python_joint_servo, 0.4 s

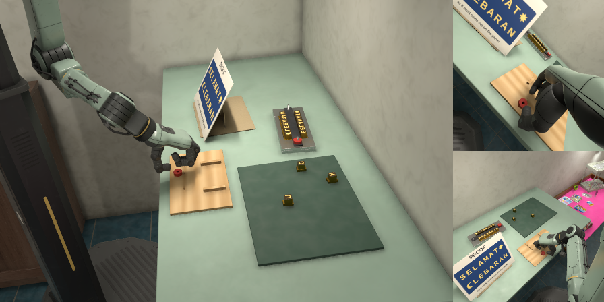R joints 88 -21 111 35 -77 -74, 211 -247 31, 0 0 -100, 95 -32 0, 20, tips 22 29 129, 23 84 130, 8 53 89, -13 49 79. Torso joints 760. Base. Camera -279 -1134 757, 49 66 -56, 76 -64 -8
arm.servo_j([1.534, -0.373, 1.933, 0.614, -1.351, -1.286])
arm.gripper.move(0.020)
arm.move_thumb(0.022, 0.029, 0.129)
arm.move_index(0.023, 0.084, 0.130)
arm.move_middle(0.008, 0.053, 0.089)
arm.move_ring(-0.013, 0.049, 0.079)
torso.move(0.760)
base.move(0.000, 0.000, 0.000)

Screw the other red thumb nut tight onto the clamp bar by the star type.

arm.servo_j([1.525, -0.378, 1.878, 0.622, -1.295, -1.315])
arm.gripper.move(0.019)
arm.move_thumb(0.022, 0.031, 0.129)
arm.move_index(0.023, 0.083, 0.130)
